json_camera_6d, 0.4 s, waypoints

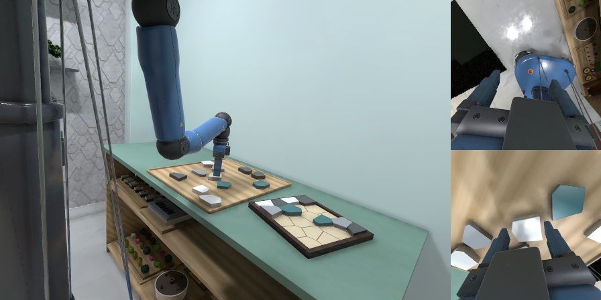R -35 92 1034, -10 97 22, -5 21 -98, 67. L -675 45 880, -11 97 23, 99 9 8, 94. Base. Camera 1133, 11 -97 -23
{"right": {"position": [-0.035, 0.092, 1.034], "rotation": [0.994, 0.110, -0.024, -0.047, 0.214, -0.976], "gripper": 0.067}, "left": {"position": [-0.675, 0.045, 0.880], "rotation": [-0.060, -0.233, 0.971, 0.992, 0.090, 0.083], "gripper": 0.094}, "base": [0.000, 0.000, 0.000]}

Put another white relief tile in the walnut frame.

{"right": {"position": [-0.035, 0.098, 1.035], "rotation": [0.993, 0.112, -0.021, -0.046, 0.223, -0.974], "gripper": 0.067}, "left": {"position": [-0.675, 0.045, 0.880], "rotation": [-0.060, -0.234, 0.970, 0.992, 0.090, 0.083], "gripper": 0.094}, "base": [0.000, 0.000, 0.000]}
